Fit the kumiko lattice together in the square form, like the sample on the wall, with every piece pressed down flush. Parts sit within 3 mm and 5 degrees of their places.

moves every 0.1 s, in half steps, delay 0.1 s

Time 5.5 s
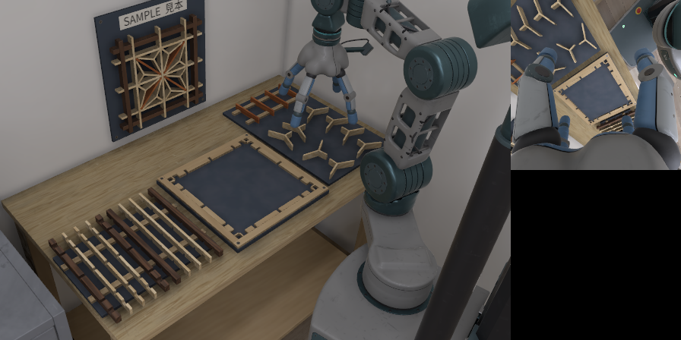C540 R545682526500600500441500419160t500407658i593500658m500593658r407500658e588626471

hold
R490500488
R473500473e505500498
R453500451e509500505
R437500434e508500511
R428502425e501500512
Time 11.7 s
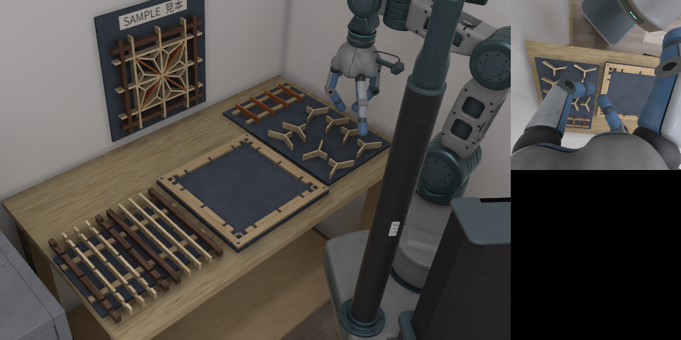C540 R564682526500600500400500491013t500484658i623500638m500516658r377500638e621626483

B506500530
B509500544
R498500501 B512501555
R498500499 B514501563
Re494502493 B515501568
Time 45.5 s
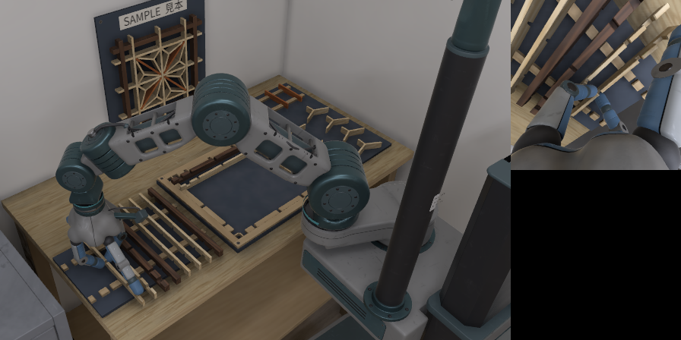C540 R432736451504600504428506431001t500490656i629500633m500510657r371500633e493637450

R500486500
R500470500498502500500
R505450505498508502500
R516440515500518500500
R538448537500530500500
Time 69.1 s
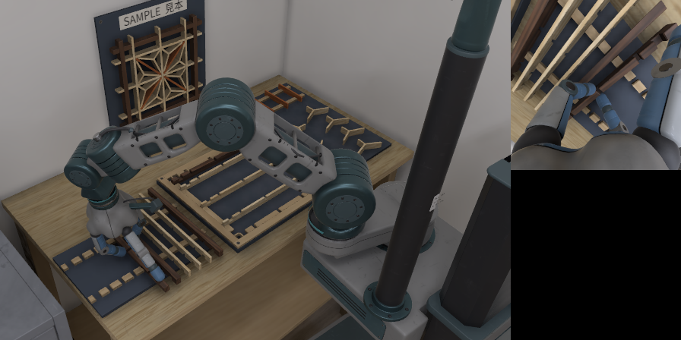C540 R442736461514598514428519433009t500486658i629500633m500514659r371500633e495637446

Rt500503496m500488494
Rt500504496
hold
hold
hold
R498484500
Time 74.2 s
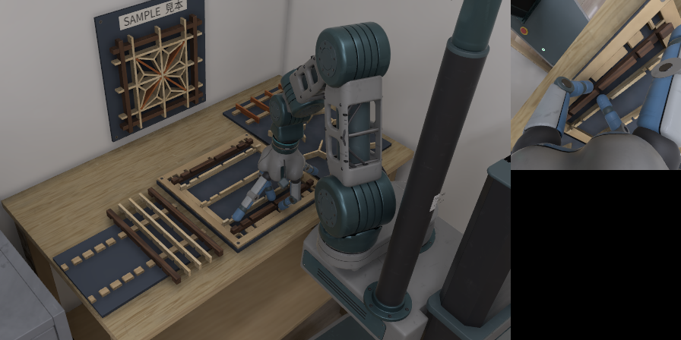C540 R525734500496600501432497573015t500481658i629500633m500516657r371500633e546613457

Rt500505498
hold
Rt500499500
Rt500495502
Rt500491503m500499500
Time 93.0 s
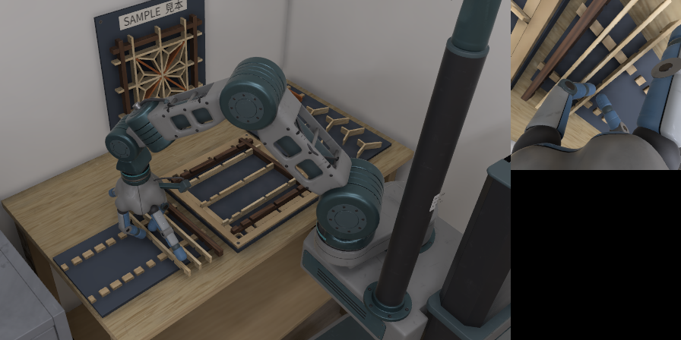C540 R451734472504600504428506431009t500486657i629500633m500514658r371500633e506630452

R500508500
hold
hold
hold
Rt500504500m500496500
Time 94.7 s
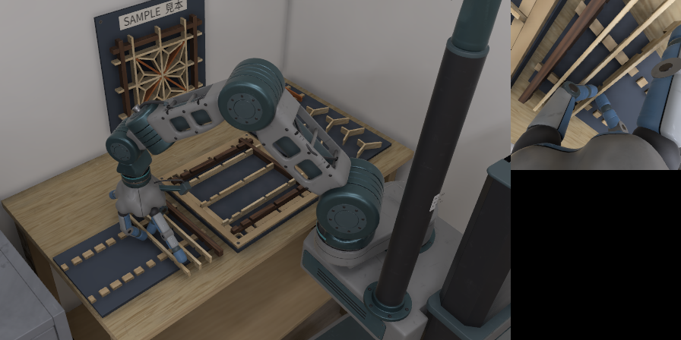C540 R451736472504600504428506431001t500491657i629500633m500511658r371500633e506631452

R500492500
R500480500
R502462502
R507444507498500502500
R522442524
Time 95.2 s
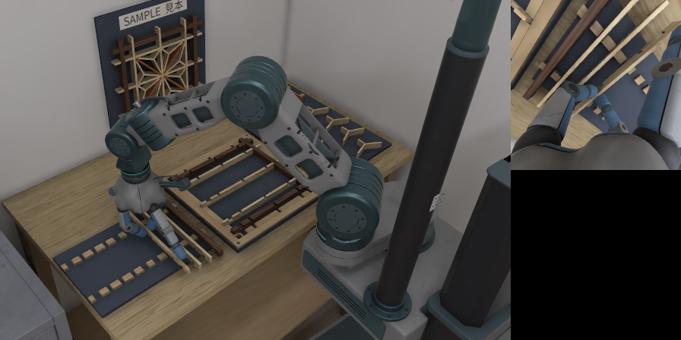C540 R451732473504600504428506431001t500491657i629500633m500511658r371500633e507629452

R550456550e543472512
R567476567498500500500e547474519
R575490572496500501500e544476528
R576498576e541478530
R576500576498502502500e538482529
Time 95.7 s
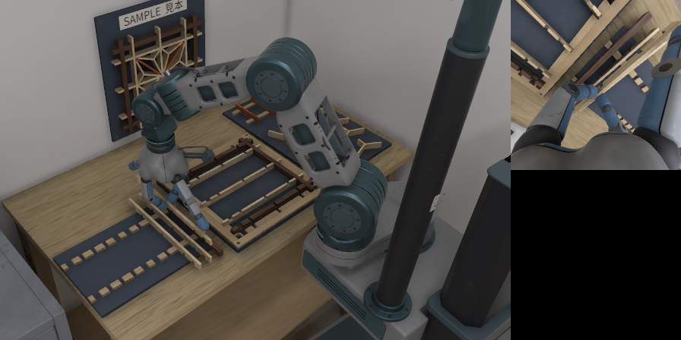C540 R464722485502600502428503431001t500491657i629500633m500511658r371500633e519622456

R576500574498500502500
R576500574498500500500
R576500574498500500500
R576500574498500500500
R576500574498500502500
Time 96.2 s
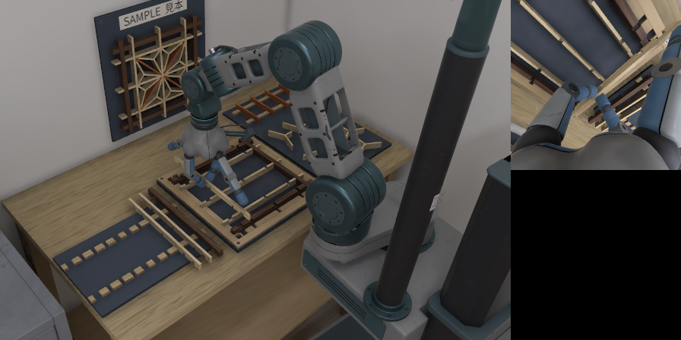C540 R484722505501600500428500431001t500491657i629500633m500511658r371500633e528617464

R574500576498502502500
R574500576498502502500
R576500574498500500500
R575504572498500500500e517506542
R571514569498500502500e516510548
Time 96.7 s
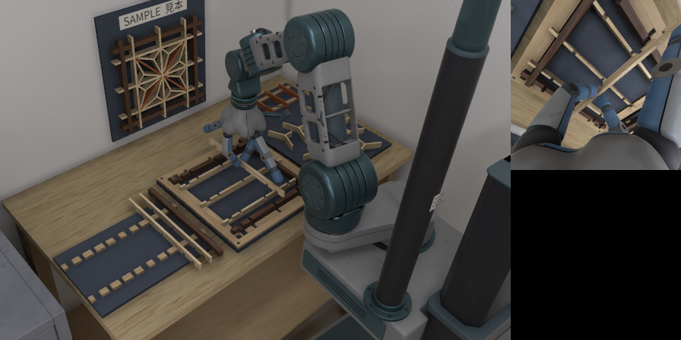C540 R504722525499600498428498431001t500491657i629500633m500511658r371500633e534616475

R553524554e508516548
R527536529
R507532507
R500518498
hold
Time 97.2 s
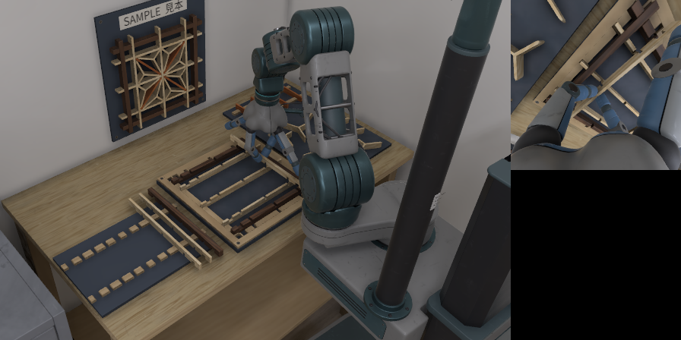C540 R516729536498600496428496431001t500491657i629500633m500511658r371500633e536619485

hold
hold
hold
R502502502498500502500
R502504502495500505500
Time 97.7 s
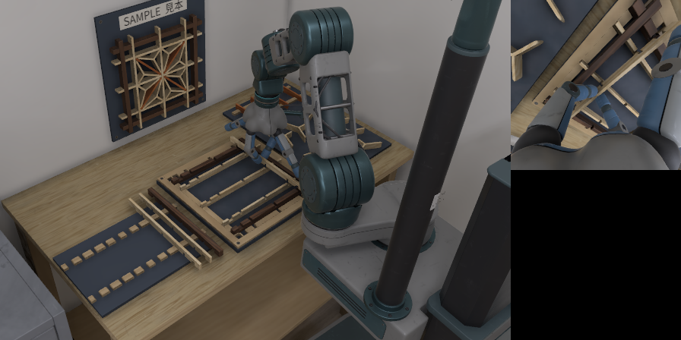C540 R516729535498600496428496431001t500491657i629500633m500511658r371500633e536619485

R502506502493502507500
R504506503493502505500
R502508500
R502510500
R500510500
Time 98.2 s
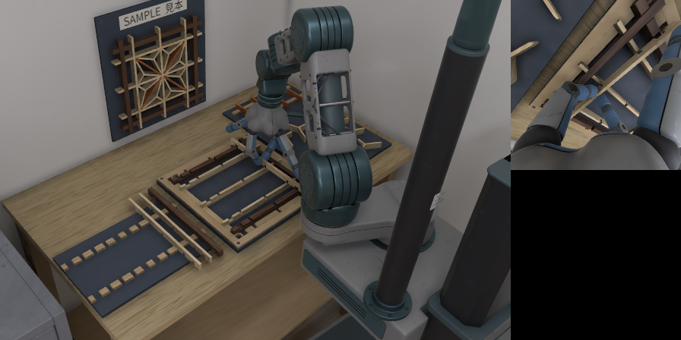C540 R516731536494600492427490432001t500491657i629500633m500511658r371500633e537620488

R500512500
R500510500
R500508500
R500508500
R500508500
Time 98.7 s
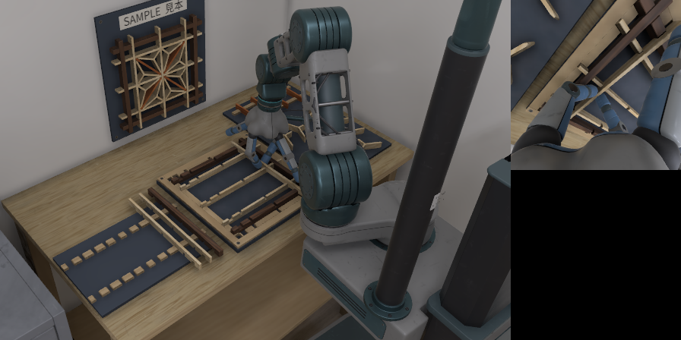C540 R516734536494600492427490432001t500491657i629500633m500511658r371500633e536621490

hold
hold
hold
Rt500493500m500503500
Rt500491499m500505500
Rm500506500
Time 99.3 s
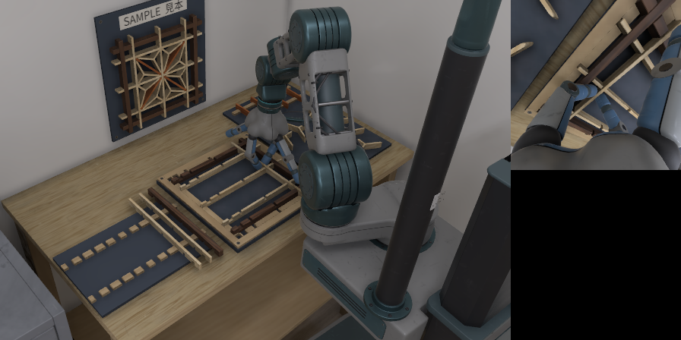C540 R516735536494600492427490432005t500488657i629500633m500512658r371500633e536621490

Rt500491500m500504501
Rt500493502m500499500
Rt500495505
Rt500504503m500497500
Rt500509501
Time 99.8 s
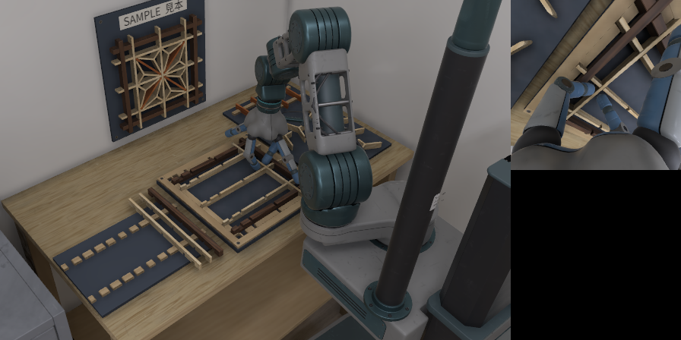C540 R516734536494600492427491432011t500485656i629500633m500515658r371500633e536621490

Rt500509501
Rt500505500
R500500500t500499500
Rt500495498m500499499
Rt500491499m500498499
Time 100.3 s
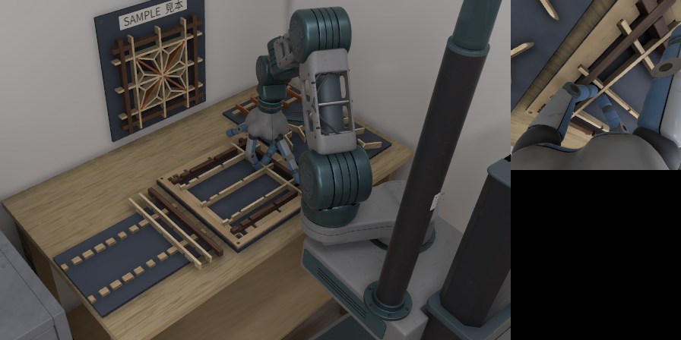C540 R516735536494600492427490432005t500491658i629500633m500514659r371500633e536621490

R500488500t500492499
R500468500t500491500m500499500
R498462498t500495501m500501500
R497478495t500502501m500502500
Rt500505501
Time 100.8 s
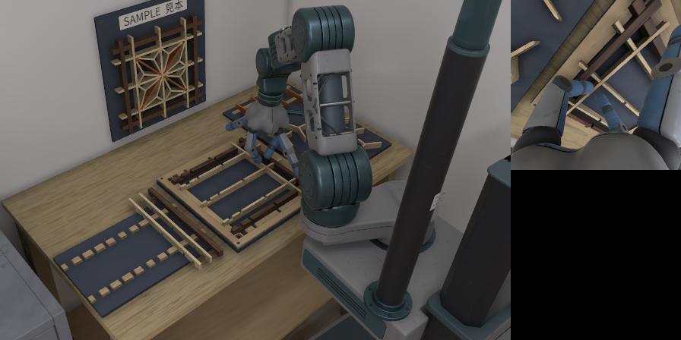C540 R516729536494600492427491432014t500480657i629500633m500513658r371500633e537619487

Rt500505501m500502500
R500500500t500503500
R483492483
R459480458502500498500
R443474443505500497500
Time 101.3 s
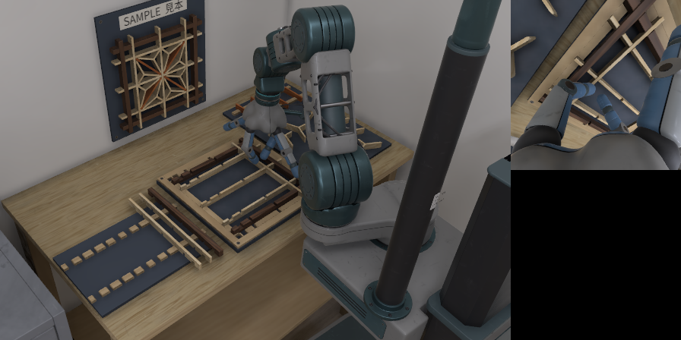C540 R513728533494600492427490432010t500486658i629500633m500515658r371500633e537619486

R440474439
R436482436503500496500
R431492431503498496500
R427498428505498497500
R427500428505500497500
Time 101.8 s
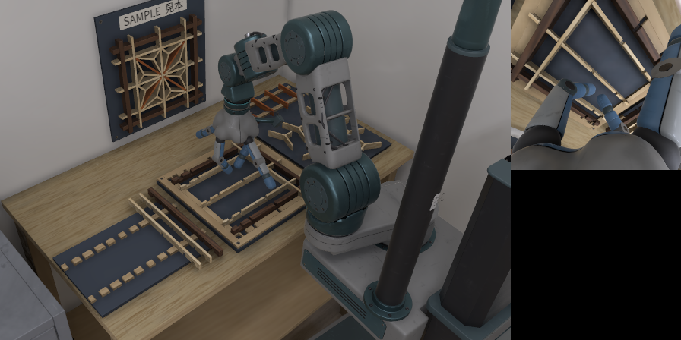C540 R496723516498600496427495432010t500486657i629500633m500515658r371500633e532616472

R427500428503500496500
R426500426503500496500
R425500428504500499500e472514461
R428500426504498499500
R430500427505498497500
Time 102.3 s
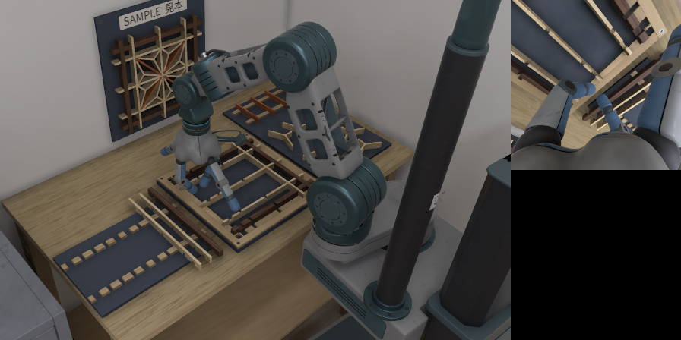C540 R476723497501600500427500432011t500486657i629500633m500515658r371500633e525618462

R427502428
R429508431502500498500
R435514434504500499500
R453524453
R478534478
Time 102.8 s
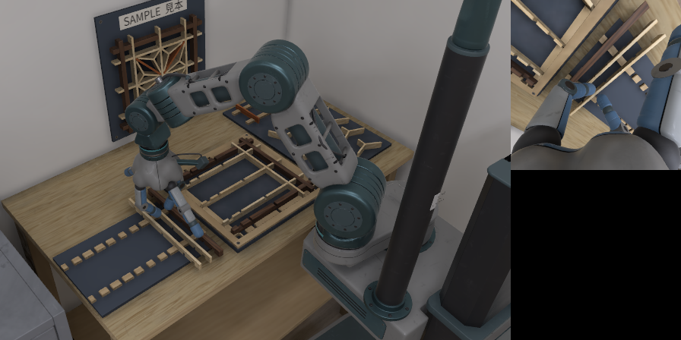C540 R458725479504600504427505431010t500486657i629500633m500515658r371500633e515623455

R494528497500500500500
R500514500
hold
hold
hold
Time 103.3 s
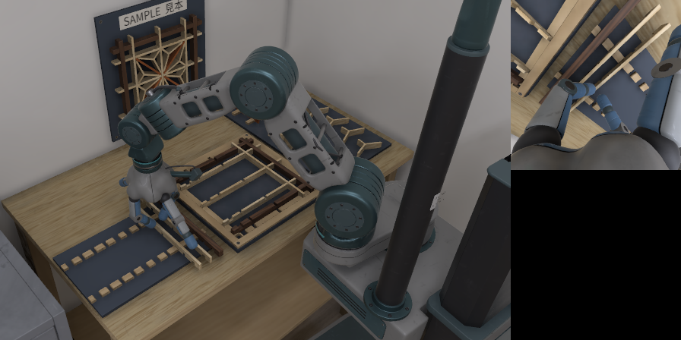C540 R457730477504600504427506432011t500486657i629500633m500515658r371500633e511626454

R500500502
R500504502
R500508502
R500510502
R500510502
R500510500
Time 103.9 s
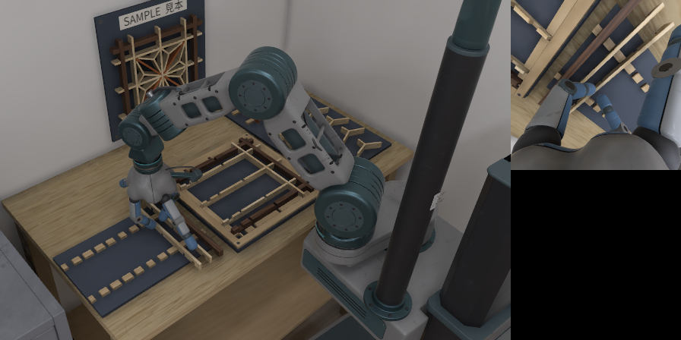C540 R456731478504600504427506432011t500486657i629500633m500515658r371500633e510627454

R500512500
R502512500
R502512500
R500510500
R500508500
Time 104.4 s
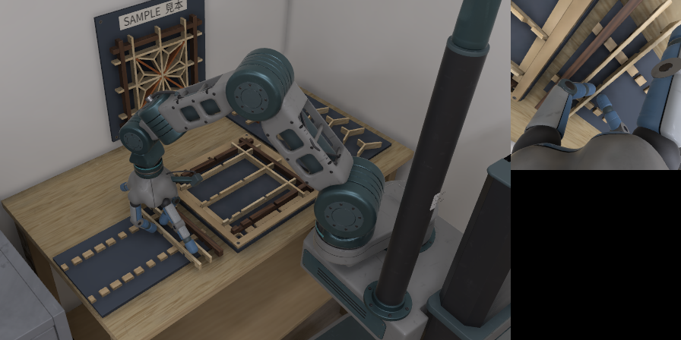C540 R457734478504600504427506432011t500486657i629500633m500515658r371500633e509628455

R500506500
hold
R500500500
hold
hold
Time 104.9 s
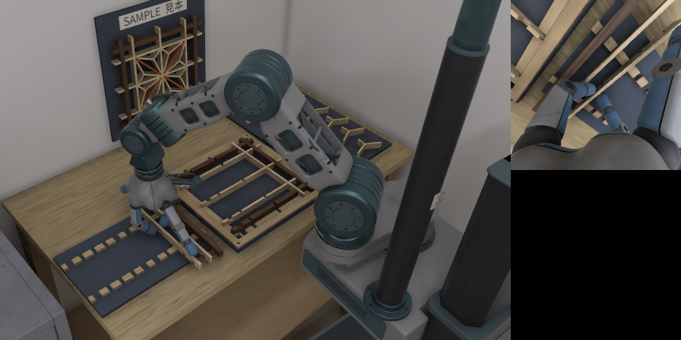C540 R456736478504600504427505432010t500486657i629500633m500515658r371500633e509628455

hold
Rt500505500m500494499
hold
hold
Rm500496500
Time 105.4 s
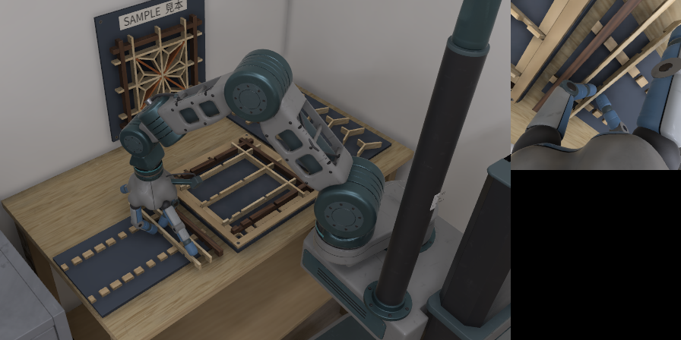C540 R456736478504600504427505432004t500489658i629500633m500512658r371500633e509628455

Rt500503499m500495499
Rt500504498m500493498
Rt500505498m500492497
Rt500506497m500491496
Rm500490495
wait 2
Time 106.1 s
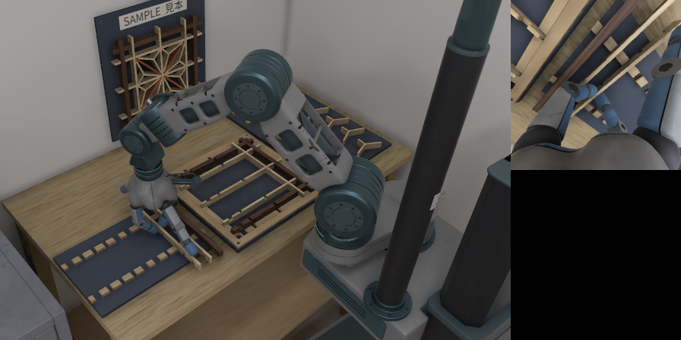C540 R456736478504600504427505432001t500490658i629500633m500510659r371500633e509628455

R500488500
R500472500e514492492
R502454502500500502500e522486490
R509442508
R531448532498500502500
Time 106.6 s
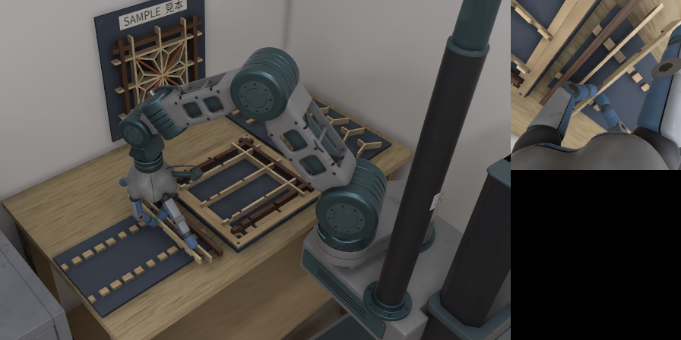C540 R457729478503600504427505432001t500490658i629500633m500510659r371500633e511626454

R553464556496500501500
R567482569496500501500
R571492571496500501500
R573498572496500501500
R572500574498500502500
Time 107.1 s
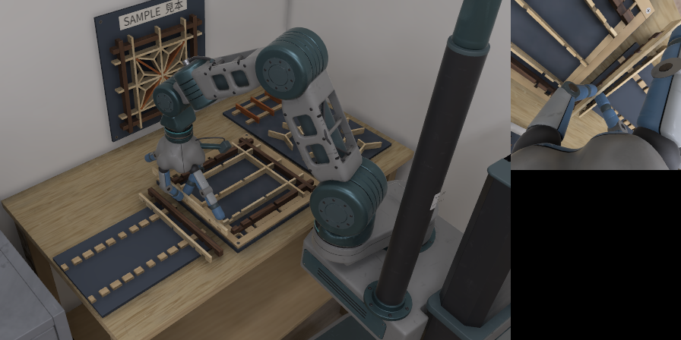C540 R472722493501600500427501431001t500490658i629500633m500510659r371500633e522619459

R572500574498500502500
R571500571496500501500e527496531
R571500571496500501500e525500531
R571502571498500502500
R567510567498500502500
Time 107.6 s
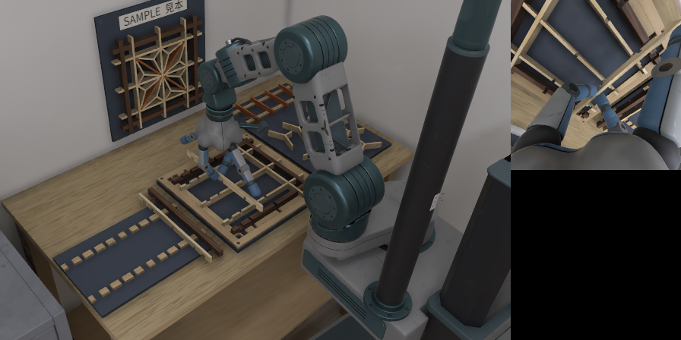C540 R491722512499600497428497431001t500490658i629500633m500510659r371500633e530617467

R561520559
R536532537498500500500
R514536515
R502524502
hold
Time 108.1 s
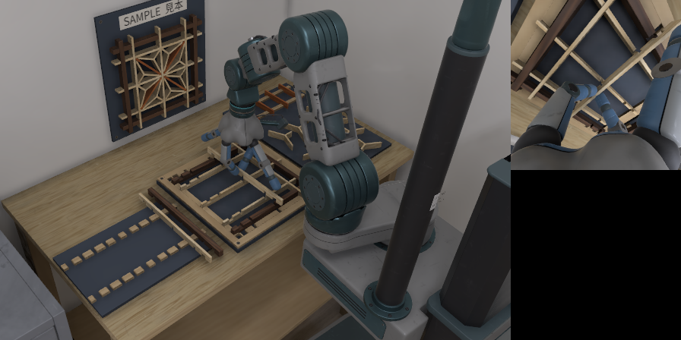C540 R501729522498600495428495431001t500490658i629500633m500510659r371500633e532618477

hold
R500500500
hold
R500502500502502500500
R500506500502502498500
R500508500502502498500
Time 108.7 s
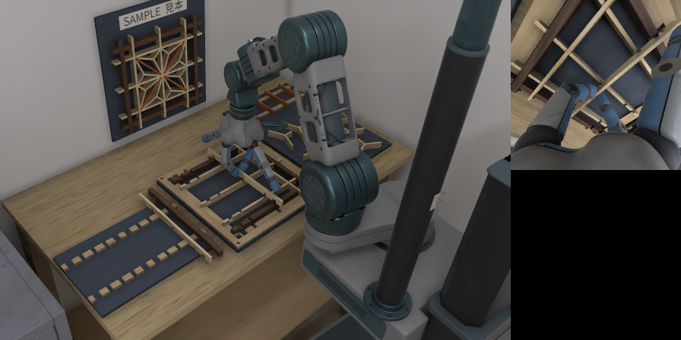C540 R501729522498600496427496431001t500490658i629500633m500510659r371500633e531618477

R498510500
R500512500
R500512500
R500510500
R500510500
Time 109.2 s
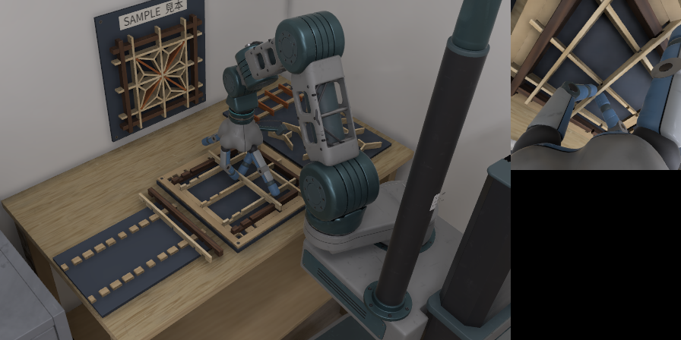C540 R501732522499600497427497432001t500490658i629500633m500510659r371500633e530619478

R500508500
R500508500
R500506500
R500508500
R500508500
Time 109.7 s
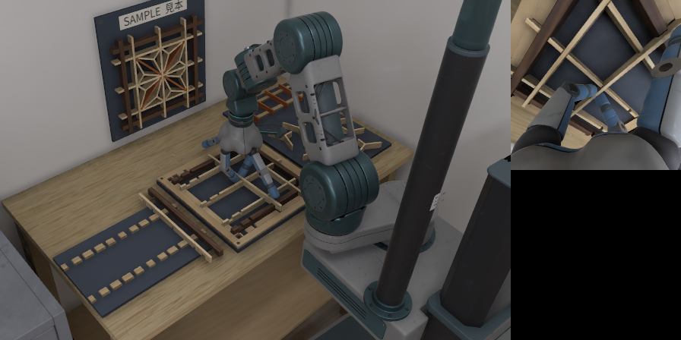C540 R501734522499600497427497432001t500490658i629500633m500510659r371500633e530620479

hold
hold
Rt500493500m500503500
Rt500491499m500505500
Rm500506500
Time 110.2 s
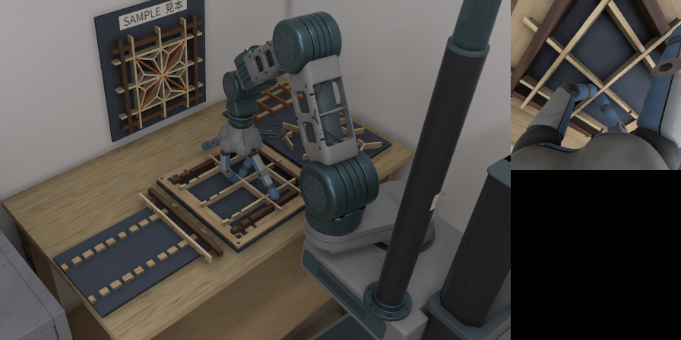C540 R501735522499600497427497432002t500489658i629500633m500510658r371500633e529620479

Rt500496500
Rt500502501m500501500
Rt500504501m500499500
Rt500504500m500498499
hold
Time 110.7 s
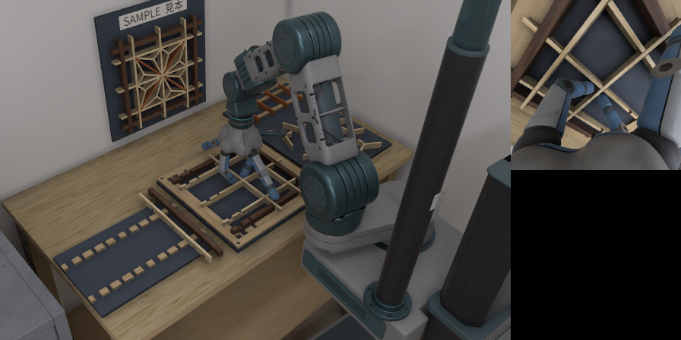C540 R501735522499600497427497432013t500483658i629500633m500515658r371500633e529620480

Rt500502500
Rt500501500
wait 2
R500476500
R497452495
R478442476502500498500
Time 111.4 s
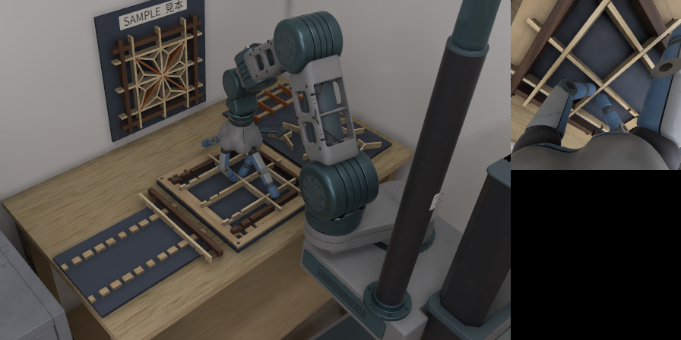C540 R501732522499600497427497432008t500486658i629500633m500514657r371500633e530620479

R454450451505500497500
R433468433505500495500
R424486424505498495500
R423498421505498495500
R423500419505498495500e467516456
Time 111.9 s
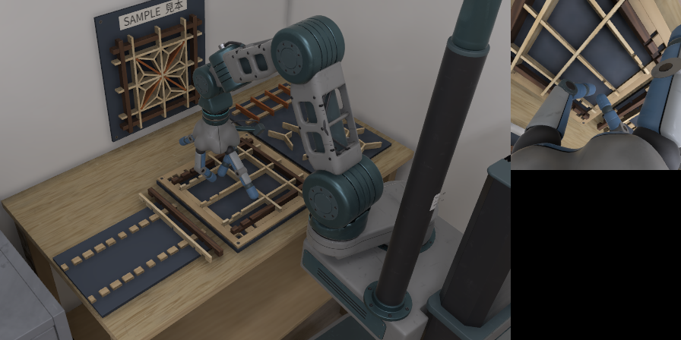C540 R486723507502600501427503432008t500486658i629500633m500513657r371500633e528617466

R421500421505500495500
R423502421505500497500
R424508424505498497500
R431516429505498497500
R455528454
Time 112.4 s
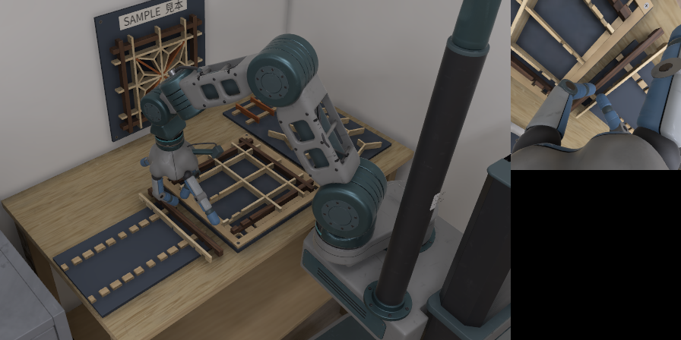C540 R466724487507600506428509431008t500486658i629500633m500513657r371500633e518621456

R481538480
R496526497
hold
R500500500500500500500
hold
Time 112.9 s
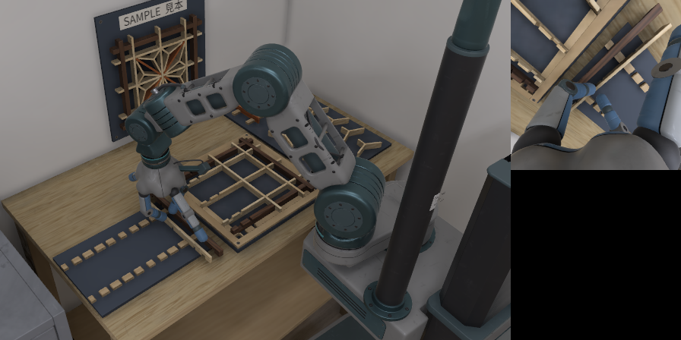C540 R462730482507599507428510431008t500486658i629500633m500514657r371500633e512625455

hold
R502502500
R502506500
R500510500
R500510500
R500510500
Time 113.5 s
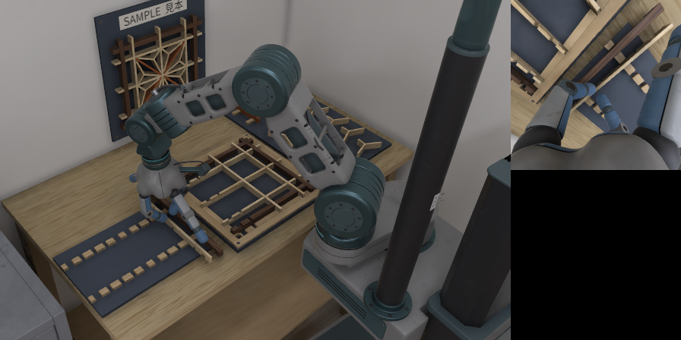C540 R462731482508599507428510432008t500486658i629500633m500514657r371500633e512626455

R500510502
R500512500
R500512500
R500512500
R500510500
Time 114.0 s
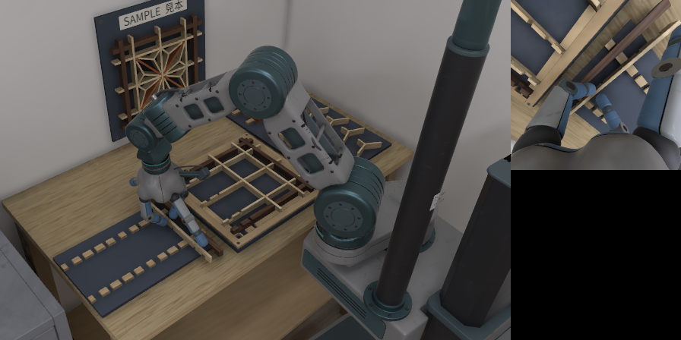C540 R462734482508599507428510432008t500486658i629500633m500514657r371500633e510627455

R502508500
R502504500
hold
hold
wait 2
Rt500499499
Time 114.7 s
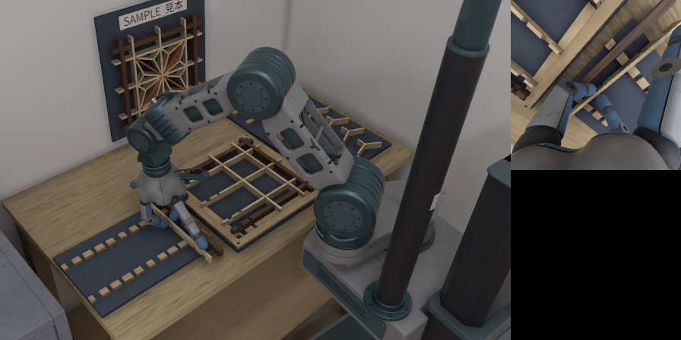C540 R462736482508599507428510431008t500487658i629500633m500514657r371500633e510627456

hold
hold
R500498500t500500501
hold
hold
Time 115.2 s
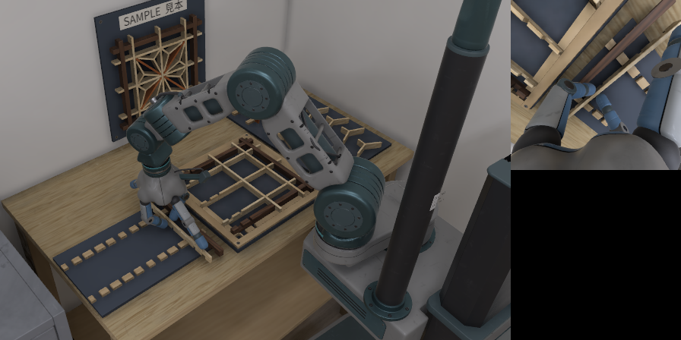C540 R462736482508599507428510432009t500486657i629500633m500514657r371500633e510627456

hold
hold
Rt500504500m500496500
hold
hold
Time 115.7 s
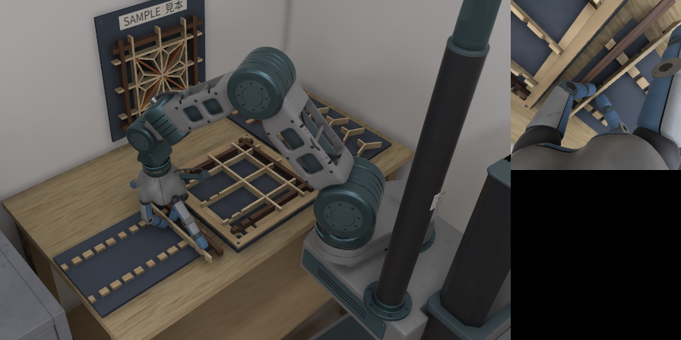C540 R462736482508599507428510432005t500488658i629500633m500512658r371500633e510627456

Rt500503500m500497500
Rt500504499m500495499
Rt500505498m500494498
Rt500506497m500492497
Rt500506496m500491495
Rt500506495
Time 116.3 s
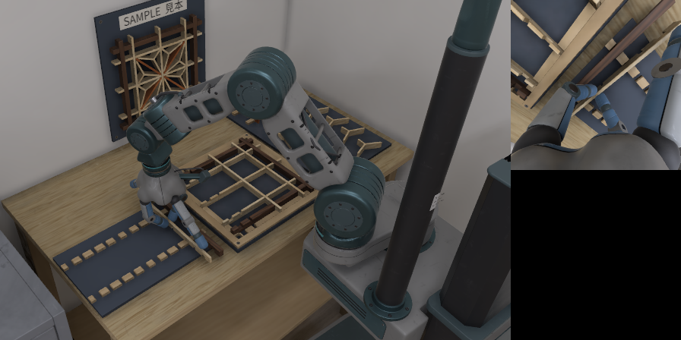C540 R462735482508599507428510432002t500490658i629500633m500511659r371500633e510627456

hold
hold
hold
R500486500
R500470500
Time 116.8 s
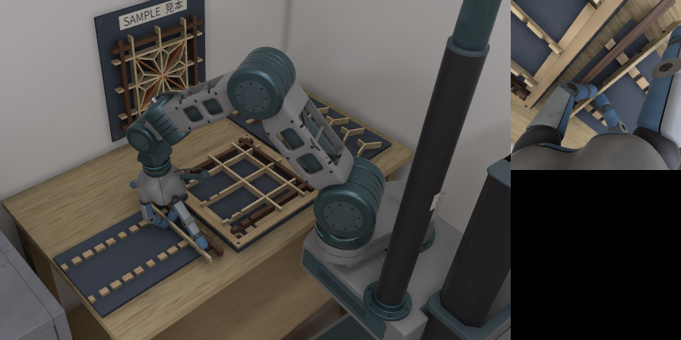C540 R462736482508599507428510431001t500490657i629500633m500510658r371500633e510627456

R503450505500500502500e524484490
R514438515497500504500
R538448539493500505500
R561470568491500505500
R575488580491502506500
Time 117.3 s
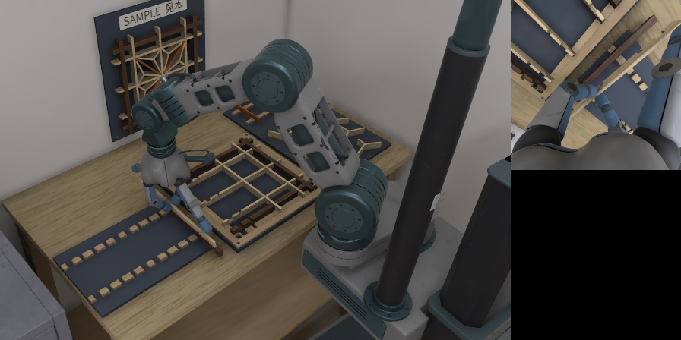C540 R465724486505600505428507431001t500490656i629500633m500511658r371500633e517622455

R577498579491500506500
R574508576491500506500
R566518573491500505500
R545530546495502503500
R519538518498502502500e497514520
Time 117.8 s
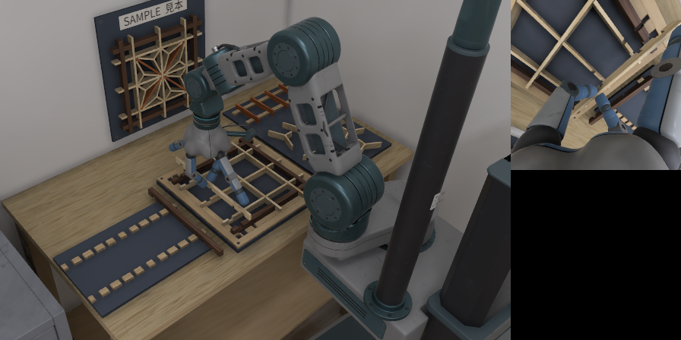C540 R484724506499600497428497431001t500490656i629500633m500511658r371500633e527617467

R504526503
R500510500
hold
hold
hold
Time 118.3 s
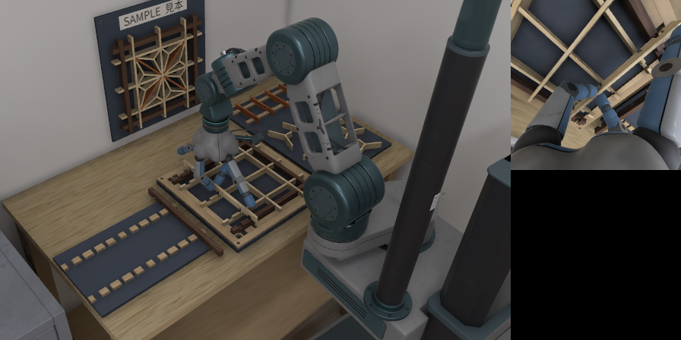C540 R487729508498600496427496432001t500490656i629500633m500511658r371500633e527619470

R500500500500500502500
R500502502497498504500
R502504502493498505500
R502504502493500507500
R502506500495500505500
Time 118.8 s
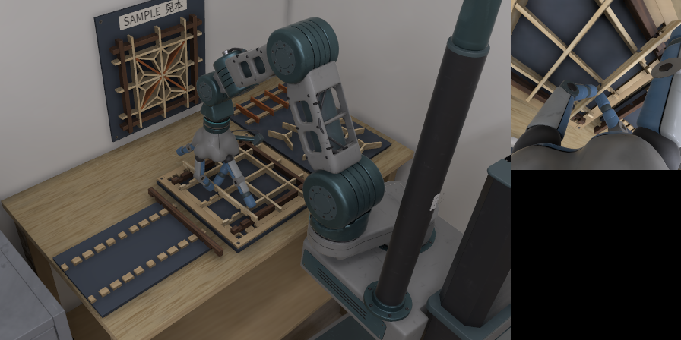C540 R486730508496600494428493431001t500490656i629500633m500511658r371500633e527619471

R500508500497500504500
R498512500
R500512500
R500510500
R500508500
